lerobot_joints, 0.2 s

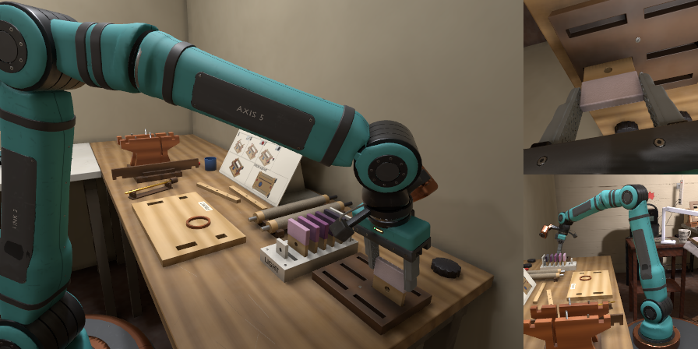R joints 27 9 100 14 59 -48, 722 -294 68, 28 8 -96, -26 97 0, 61. Camera 371 -659 386, 28 91 -31, 96 -29 2
{"j1.pos": 27.5, "j2.pos": 9.0, "j3.pos": 99.9, "j4.pos": 13.5, "j5.pos": 58.9, "j6.pos": -48.5, "grip.pos": 56}

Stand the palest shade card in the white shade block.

{"j1.pos": 27.5, "j2.pos": 8.6, "j3.pos": 98.9, "j4.pos": 13.3, "j5.pos": 60.2, "j6.pos": -48.1, "grip.pos": 48}
